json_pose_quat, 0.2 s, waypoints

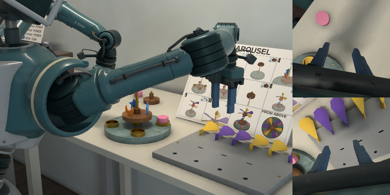R 503 -306 117, 0 0 -100, -18 -98 0, 54. L 381 138 76, -13 21 -97, 83 56 1, 54. Base. Camera -432 -1010 496, 64 71 -29, 74 -67 -1
{"right": {"position": [0.503, -0.306, 0.117], "rotation": [0.000, 0.996, -0.090, 0.000], "gripper": 0.054}, "left": {"position": [0.381, 0.138, 0.076], "rotation": [0.109, -0.465, -0.876, -0.062], "gripper": 0.054}, "base": [0.000, 0.000, 0.000]}

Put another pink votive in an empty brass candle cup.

{"left": {"position": [0.328, 0.152, 0.052], "rotation": [0.135, -0.464, -0.873, -0.071]}}
